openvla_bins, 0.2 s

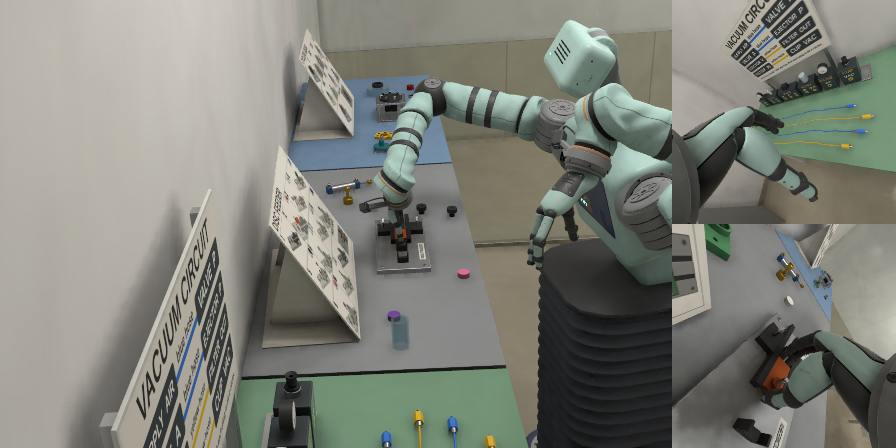R 151 21 2008, 19 88 42, 2 -44 90, 44, tips 12 10 104, 20 67 105, 5 67 105. L 317 34 1229, 7 90 43, 73 -34 60, 81, tips 13 10 103, 18 -89 104, 3 -90 105. Base. Camera 922, -7 -90 -43

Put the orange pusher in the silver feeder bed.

128 127 128 128 128 128 144 128 124 128 128 131 129 128 131 128 128 128 128 128 128 128 255 128 128 128 128 128 128 128 128 128 128 128 128
